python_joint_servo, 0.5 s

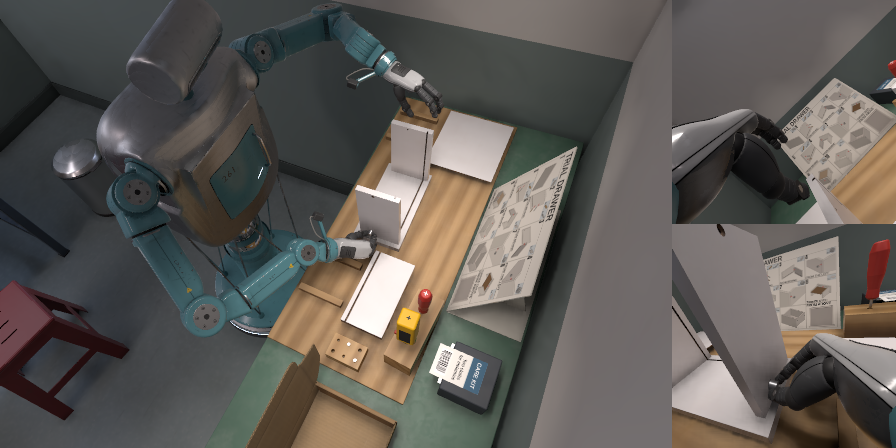R joints 53 30 -81 102 7 -33 117, 479 48 56, 0 80 -61, 100 -1 -1, 3, tips 15 32 125, 16 56 127, 6 44 65. L joints 35 72 -16 131 44 -57 43, 519 305 304, 49 -9 -87, -85 15 -50, 66, tips 15 -6 125, 21 -87 125, 4 -87 125. Torso joints 306. Base. Camera 790 -505 1172, -32 42 -85, 89 45 -11
right.servo_j([0.917, 0.526, -1.420, 1.774, 0.116, -0.567, 2.034])
right.gripper.move(0.003)
right.move_thumb(0.015, 0.032, 0.125)
right.move_index(0.016, 0.056, 0.127)
right.move_middle(0.006, 0.044, 0.065)
left.servo_j([0.609, 1.250, -0.274, 2.286, 0.769, -0.988, 0.750])
left.gripper.move(0.066)
left.move_thumb(0.015, -0.006, 0.125)
left.move_index(0.021, -0.087, 0.125)
left.move_middle(0.004, -0.087, 0.125)
torso.move(0.306)
base.move(0.000, 0.000, 0.000)

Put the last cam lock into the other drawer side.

right.servo_j([1.001, 0.493, -1.474, 1.810, 0.192, -0.732, 1.971])
right.gripper.move(0.000)
right.move_thumb(0.016, 0.042, 0.122)
right.move_index(0.017, 0.048, 0.124)
right.move_middle(0.006, 0.044, 0.064)
left.servo_j([0.609, 1.251, -0.274, 2.285, 0.771, -0.988, 0.749])
left.move_thumb(0.015, -0.007, 0.124)
